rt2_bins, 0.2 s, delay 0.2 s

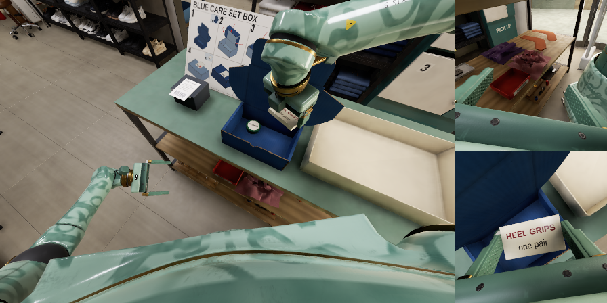R 437 -210 978, 19 -35 -92, -87 -49 0, 87. L 405 210 695, -2 -96 -26, -95 10 -28, 110. Base. Camera 160 -8 1289, 49 -6 -87, -13 -99 0

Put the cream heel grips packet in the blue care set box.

0 130 127 115 126 126 123 74 128 128 128 128 128 128 0 128 128 128
